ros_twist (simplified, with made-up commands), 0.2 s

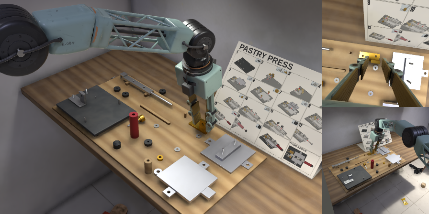R 1163 -280 63, 21 0 -98, -1 -100 0, 46. Base. Camera 382 -864 844, 56 57 -60, 71 -70 0

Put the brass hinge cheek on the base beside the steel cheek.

twist: {linear: {x: -0.001, y: 0.001, z: -0.014}, angular: {x: 0.00, y: 0.00, z: 0.00}}
gripper: {position: 0.046}
cmd_vel: {linear: {x: 0.000, y: 0.000}, angular: {z: 0.00}}
